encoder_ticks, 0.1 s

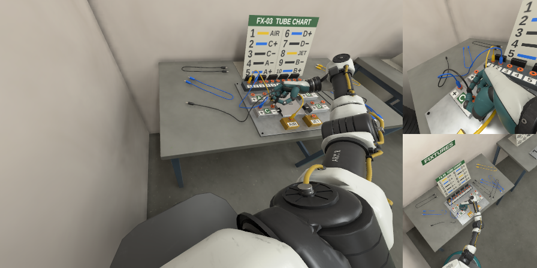R joints 38 73 46 117 -102 -26, 390 -580 74, -15 73 -67, 98 21 0, 3, tips 18 34 107, 18 57 108, 7 46 63, -10 44 55, -22 42 51. Torso joints 208. Base. Head -27 48. Camera 141 -42 487, 46 -30 -84, -45 -89 7
2485,2873,2568,3376,884,1757,3,18,34,107,18,57,108,7,46,63,-10,44,55,-22,42,51,208,0,0,2048,1742,2594

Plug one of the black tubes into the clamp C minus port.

2525,2854,2526,3347,863,1735,0,19,42,103,20,49,104,7,46,63,-10,43,56,-21,42,51,208,0,0,2048,1742,2594
